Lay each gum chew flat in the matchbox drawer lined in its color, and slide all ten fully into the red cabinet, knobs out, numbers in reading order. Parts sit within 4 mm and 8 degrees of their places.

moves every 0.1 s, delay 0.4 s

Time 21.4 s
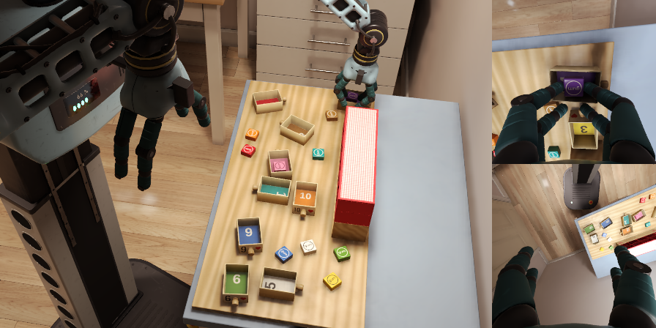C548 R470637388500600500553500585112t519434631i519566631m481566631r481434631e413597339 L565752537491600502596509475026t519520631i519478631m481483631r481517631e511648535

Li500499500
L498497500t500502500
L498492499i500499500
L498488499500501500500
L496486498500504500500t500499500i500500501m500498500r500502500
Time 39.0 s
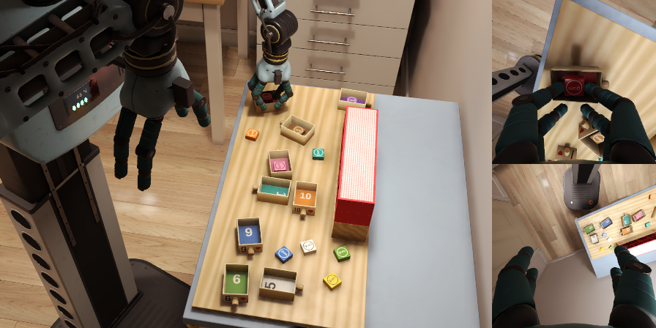C548 R470637388500600500553500585112t519434631i519566631m481566631r481434631e413597339 L512752537491600498597509521025t519521631i519479631m481483630r481518630e483631557

hold
Lt500501500m500496500r500503500
L499497500
L499494500m500498500
L499490499500499500500
L499487498500498500500r500501500
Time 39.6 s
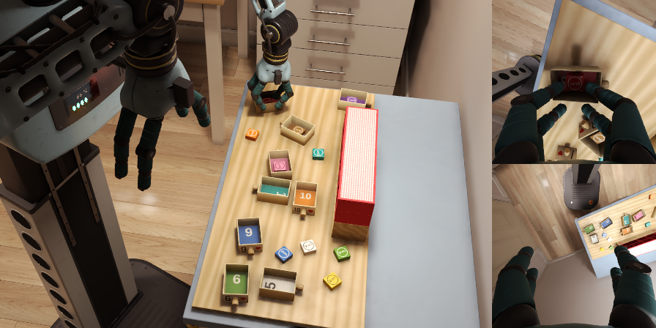C548 R470637388500600500553500585112t519434631i519566631m481566631r481434631e413597339 L512752537491600498597509521029t519523631i519478631m481480630r481520630e483631557

L497487492500492499500t500503500i500497500m500496501r500504501
L495491484500484498500
L493496475501473497500
L491499466501464497500m500498500r500502500
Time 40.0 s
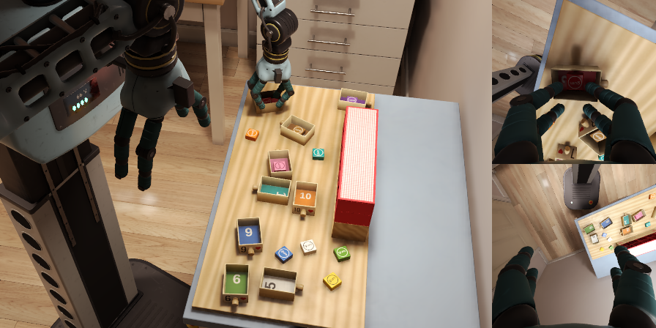C548 R470637388500600500553500585112t519434631i519566631m481566631r481434631e413597339 L512751537491600498597509521031t519523631i519477631m481478630r481522630e482631557

L489499460502457497500e502509500
L488499458502453497500
L487499459503453497500
L487499462502456497500
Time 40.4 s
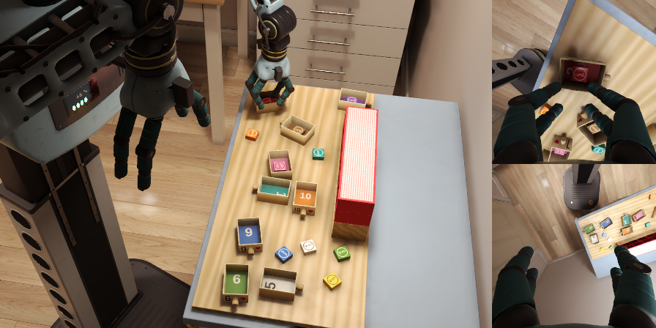C548 R470637388500600500553500585112t519434631i519566631m481566631r481434631e413597339 L511748532494600498591506540036t519526631i519474631m481475631r481525631e480629558

L489499469502465498500
L493499479501475499500
L496499488501486499500
L497500495
